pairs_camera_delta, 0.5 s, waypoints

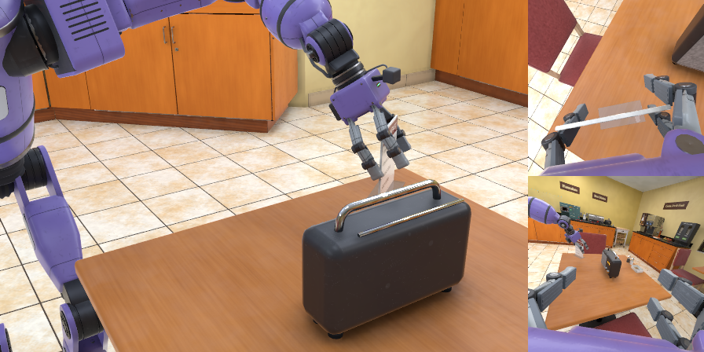R -388 -53 722, 99 7 12, 8 42 -90, 128. L 251 -37 1125, 52 84 11, -43 38 -82, 104. Camera 553, -3 -91 -41

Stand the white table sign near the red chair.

R: position x=+0 y=+0 z=+0 | L: position x=+29 y=+30 z=+35 rotation rx=+0.2 ry=-5.1 rz=-2.6 grip=+23
